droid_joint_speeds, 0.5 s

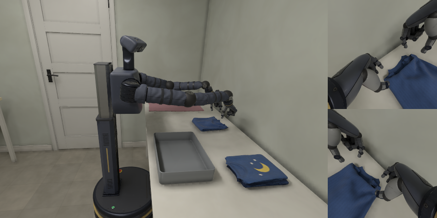R joints 82 4 -77 29 88 -54 2, 757 -26 107, -12 21 -97, 92 38 -3, 28, tips 15 17 125, 15 76 125, 7 44 74, -10 40 66, -22 39 60. L joints 72 20 -58 55 61 -62 23, 741 117 106, -7 -23 -97, -99 16 3, 28, tips 15 -17 124, 15 -77 125, 6 -43 74, -10 -40 66, -22 -39 60. Torso joints 643. Base. Camera 135 -1159 592, 12 93 -35, 99 -12 4

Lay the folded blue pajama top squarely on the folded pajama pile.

[-0.01, 0.05, -0.02, 0.10, -0.02, 0.00, 0.07, 0.71, 0.000, 0.000, 0.000, 0.000, 0.000, 0.000, 0.000, 0.000, 0.000, 0.000, 0.000, 0.000, 0.000, 0.000, 0.000, -0.01, 0.02, 0.00, 0.05, -0.01, -0.01, 0.03, 0.71, 0.000, 0.000, 0.000, 0.000, 0.000, 0.000, 0.000, 0.000, 0.000, 0.000, 0.000, 0.000, 0.000, 0.000, 0.000, 0.000, 0.005, 0.000, 0.001]
